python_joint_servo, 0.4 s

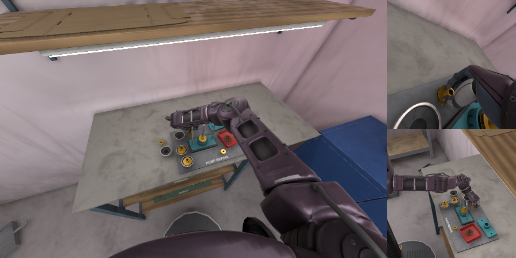R joints 81 5 -122 64 59 -73 125, 583 -50 931, 1 1 -100, 68 -73 0, 12, tips 12 25 104, 20 49 105, 5 50 105, -9 36 47, -18 35 43. Torso joints 808. Base. Head -7 52. Camera 127 -10 1522, 62 -7 -78, -12 -99 0
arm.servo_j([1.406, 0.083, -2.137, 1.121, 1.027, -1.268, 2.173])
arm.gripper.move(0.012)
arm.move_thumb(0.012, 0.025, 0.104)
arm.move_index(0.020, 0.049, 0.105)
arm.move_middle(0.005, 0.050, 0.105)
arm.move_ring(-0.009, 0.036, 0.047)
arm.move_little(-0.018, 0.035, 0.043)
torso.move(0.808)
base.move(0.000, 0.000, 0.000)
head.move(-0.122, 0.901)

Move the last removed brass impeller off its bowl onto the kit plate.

arm.servo_j([1.406, 0.083, -2.136, 1.120, 1.028, -1.267, 2.172])
arm.gripper.move(0.040)
arm.move_thumb(0.012, 0.008, 0.105)
arm.move_index(0.020, 0.068, 0.105)
arm.move_middle(0.005, 0.069, 0.105)
arm.move_ring(-0.008, 0.036, 0.048)
arm.move_little(-0.018, 0.034, 0.045)
